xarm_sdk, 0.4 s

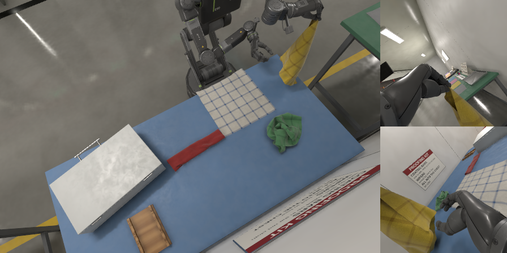R 479 68 1003, 90 41 -13, 41 -91 0, 34, tips 15 22 124, 23 71 125, 6 71 125, -10 40 67, -21 39 59. L 585 141 1312, 19 69 -69, -19 -67 -72, 0, tips 17 -44 125, 27 -49 125, 6 -46 125, -10 -43 56, -22 -42 51. Base. Camera 1044 -672 2019, -36 13 -92, 47 88 -6
right.set_servo_cartesian([479.2, 67.9, 1003.0, 179.8, -82.5, 24.5])
right.set_gripper_position(301)
right.move_thumb(14.9, 22.1, 124.1)
right.move_index(23.5, 71.1, 125.2)
right.move_middle(6.3, 71.1, 125.3)
right.move_ring(-9.8, 40.3, 66.5)
right.move_little(-21.0, 39.4, 59.3)
left.set_servo_cartesian([585.1, 140.7, 1312.1, -134.0, 0.1, -15.6])
left.set_gripper_position(0)
left.move_thumb(17.4, -43.8, 125.4)
left.move_index(27.4, -49.1, 125.3)
left.move_middle(5.8, -45.7, 124.7)
left.move_ring(-10.2, -42.7, 55.7)
left.move_little(-22.1, -42.1, 50.6)
base.move(0.0, 0.0, 0.0)

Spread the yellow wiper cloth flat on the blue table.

right.set_servo_cartesian([519.3, 81.2, 968.4, 178.6, -85.5, 24.2])
right.set_gripper_position(303)
right.move_thumb(15.0, 21.9, 124.1)
right.move_index(23.5, 70.9, 125.2)
right.move_middle(6.4, 71.0, 125.3)
right.move_ring(-9.9, 40.2, 66.8)
right.move_little(-21.3, 38.9, 59.6)
left.set_servo_cartesian([585.3, 141.3, 1311.7, -134.0, 0.1, -15.5])
left.move_thumb(19.0, -75.7, 110.2)
left.move_index(18.5, -34.0, 118.6)
left.move_middle(4.3, -32.8, 116.5)
left.move_ring(-10.3, -43.0, 55.5)
left.move_little(-21.4, -41.3, 51.2)
base.move(0.0, -0.2, 0.0)
